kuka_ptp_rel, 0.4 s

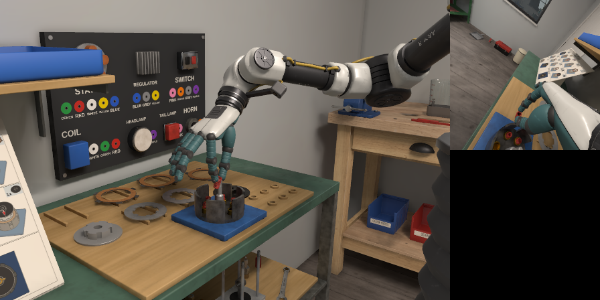R joints 2 57 105 85 -65 -34, 432 -362 137, 3 14 -99, 71 69 12, 50, tips 19 33 126, 21 56 126, 4 139 114, -16 134 108, -35 118 91. Torso joints 437. Base. Camera 506 402 405, -11 -95 -27, -99 12 1

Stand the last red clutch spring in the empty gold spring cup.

PTP_REL {A1 3.06, A2 2.38, A3 -8.62, A4 9.43, A5 -8.64, A6 2.31}
GRIP(34.5)
